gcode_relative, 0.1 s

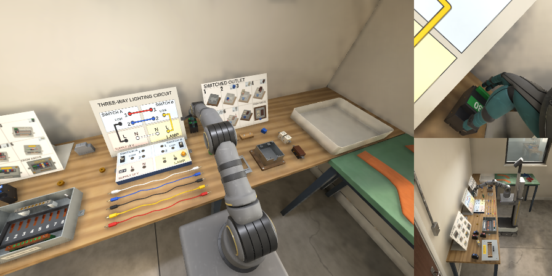R 715 -10 65, 9 3 -100, 99 -9 9, 77, tips 12 -5 104, 18 84 106, 4 84 105. Base. Camera 15 133 682, 64 -22 -74, -32 -95 0

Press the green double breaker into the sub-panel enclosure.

G91 G1 X0.4 Y-0.1 Z1.0 A0.0 B0.7 C0.0 S76.8
